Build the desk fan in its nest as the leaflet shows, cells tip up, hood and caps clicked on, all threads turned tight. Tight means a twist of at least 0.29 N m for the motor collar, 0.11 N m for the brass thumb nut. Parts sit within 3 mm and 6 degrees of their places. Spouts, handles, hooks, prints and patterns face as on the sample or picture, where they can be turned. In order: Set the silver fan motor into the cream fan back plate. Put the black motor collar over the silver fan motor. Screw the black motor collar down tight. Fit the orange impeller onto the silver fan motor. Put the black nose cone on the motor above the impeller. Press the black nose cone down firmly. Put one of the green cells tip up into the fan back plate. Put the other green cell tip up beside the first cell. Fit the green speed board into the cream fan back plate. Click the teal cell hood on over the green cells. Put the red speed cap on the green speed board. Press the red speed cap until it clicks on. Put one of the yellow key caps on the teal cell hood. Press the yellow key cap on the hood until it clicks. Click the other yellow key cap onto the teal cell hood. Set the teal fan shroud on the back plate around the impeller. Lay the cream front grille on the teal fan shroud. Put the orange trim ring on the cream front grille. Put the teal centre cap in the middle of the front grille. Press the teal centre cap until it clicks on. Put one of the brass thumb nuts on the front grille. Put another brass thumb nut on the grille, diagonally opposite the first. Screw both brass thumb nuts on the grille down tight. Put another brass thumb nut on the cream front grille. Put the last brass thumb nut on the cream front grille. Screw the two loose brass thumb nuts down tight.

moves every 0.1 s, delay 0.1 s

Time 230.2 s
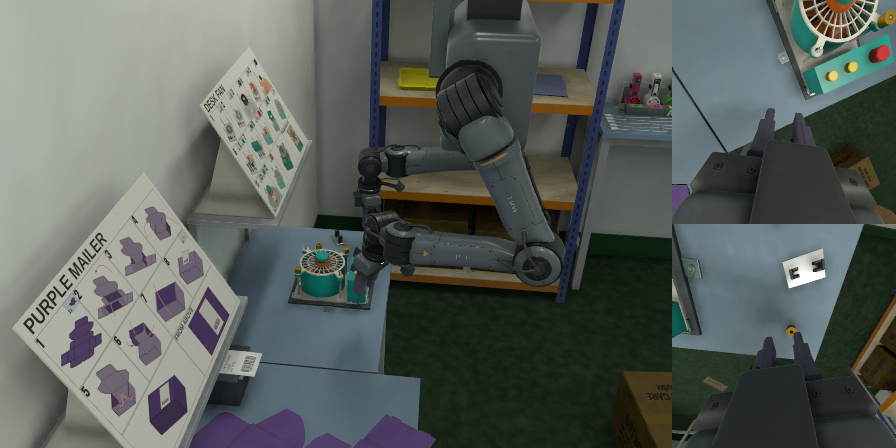C531 R522772699500600500482501598027e609701682 L517752597480595522562494579027e605690542

R500515502 L525498468494484498500
R499509499 L525500472495485498500
R499504499 L520500478496489498500
L514500487498494499500
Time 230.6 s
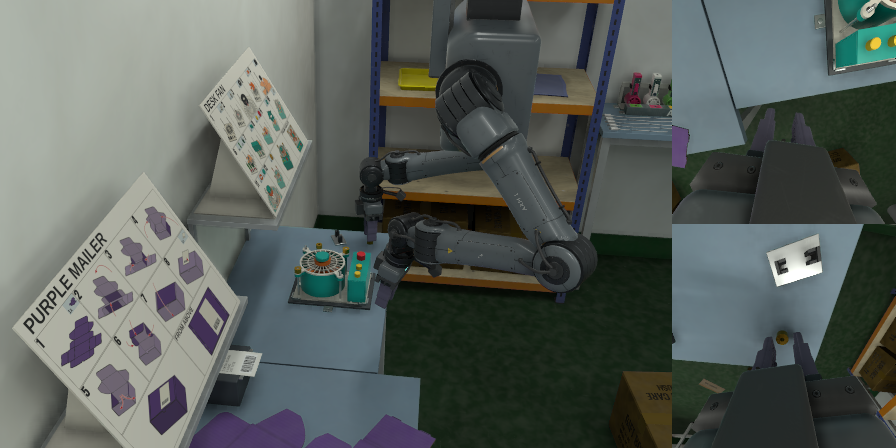C531 R522778700500600500482500598027e608701684 L529751584480598510542499591027e602676516

L507500494499497500500
hold
hold
hold
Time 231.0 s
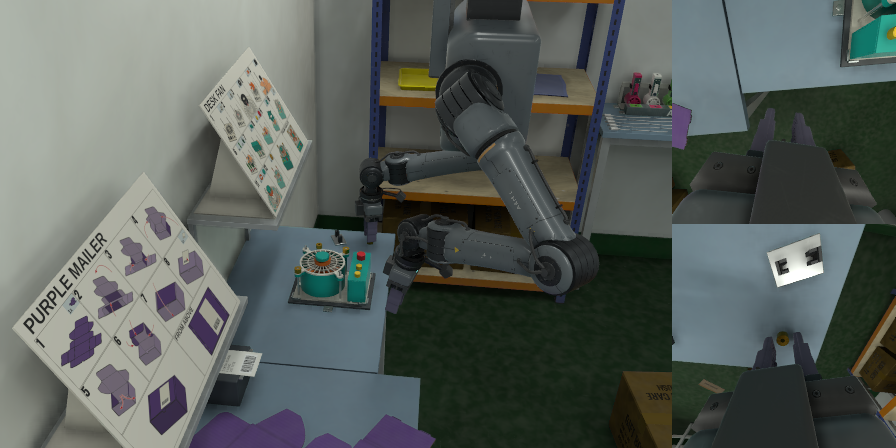C531 R522778700500600500482500598027e608701684 L531751581480598508538500592027e600674511

R500502499
R500504497500501500500
R500507497
R500509499
